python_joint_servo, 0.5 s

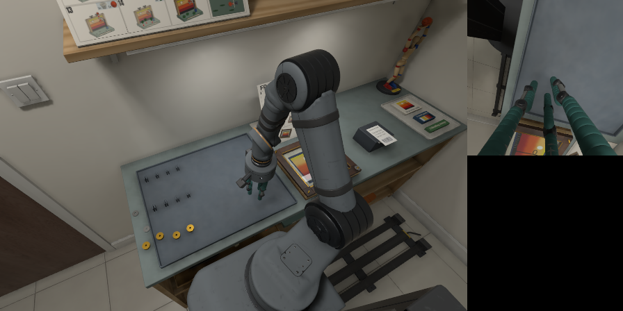R joints 76 -81 31 136 -5 15 31, 363 -130 85, 0 0 -100, 47 88 0, 34. Torso joints 755. Base. Head -26 50. Camera 9 136 824, 58 -28 -77, -43 -90 0
arm.servo_j([1.320, -1.409, 0.546, 2.373, -0.086, 0.257, 0.535])
arm.gripper.move(0.034)
torso.move(0.755)
base.move(0.000, 0.000, 0.000)
head.move(-0.447, 0.879)

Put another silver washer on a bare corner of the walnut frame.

arm.servo_j([1.038, -1.480, 0.595, 2.230, -0.071, 0.364, 0.975])
head.move(-0.445, 0.879)
